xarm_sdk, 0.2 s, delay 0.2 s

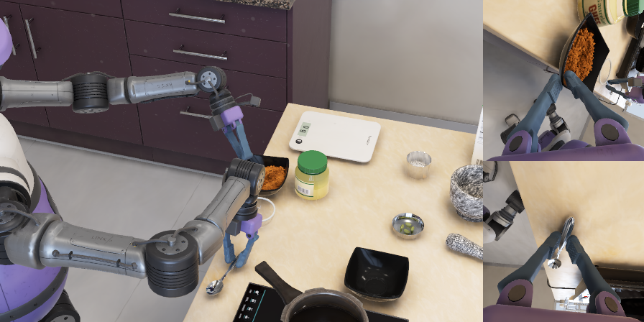R 494 -313 25, -23 -15 -96, 54 -84 0, 11. L 660 -28 51, 8 -68 -73, 9 -72 69, 6. Camera 25 -1398 1326, 31 69 -65, 90 -44 -4
right.set_servo_cartesian([493.8, -312.7, 25.1, 179.9, 16.2, 32.9])
right.set_gripper_position(92)
left.set_servo_cartesian([659.5, -27.8, 51.1, 136.7, 0.1, 7.0])
left.set_gripper_position(53)

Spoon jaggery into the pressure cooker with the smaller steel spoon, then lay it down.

right.set_servo_cartesian([493.7, -312.6, 17.4, 179.9, 16.2, 32.9])
right.set_gripper_position(44)
left.set_servo_cartesian([659.6, -27.9, 51.2, 136.6, 0.0, 7.0])
left.set_gripper_position(0)
